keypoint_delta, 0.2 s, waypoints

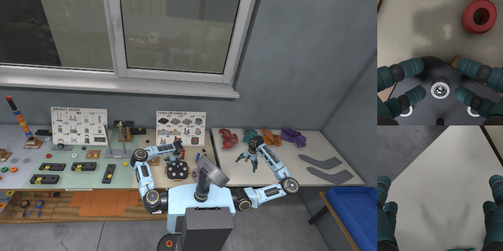R 508 1029 873, 0 100 -1, -81 1 59, 112, tips 19 -66 131, 19 66 131, -19 66 131, -19 -66 131. L -4 1215 1007, -13 97 20, 83 0 56, 32, tips 19 24 110, 19 -24 110, -19 -24 110, -19 25 110. Base. Camera 1236, 7 64 77, 99 -10 0

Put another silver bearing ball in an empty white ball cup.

R500500500t500500500i500500500m500500500r500500500 L500499500503500502496500497t500500500i500499500m500499500r500501500 B500500500
